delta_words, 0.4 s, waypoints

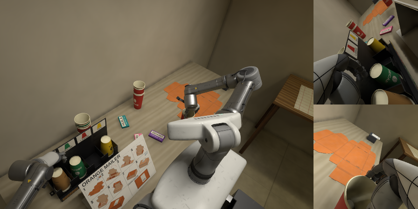R 344 936 921, -6 100 6, 68 0 73, 83, tips 11 4 134, 25 105 135, 6 101 135, -11 98 132. L -392 938 463, -16 98 12, -42 5 -91, 78, tips 11 -4 134, 26 -98 135, 7 -98 135, -11 -43 71. Base. Camera 1164, 9 69 72, 99 -12 0

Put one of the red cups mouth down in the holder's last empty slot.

R up 16 tipaway 0 close 15t498507500i500495501m501497500r500498500 L right 4 up 17 near 3 tipaway 0 open 15t499508500i500492500m500491500r500500499 B500500500
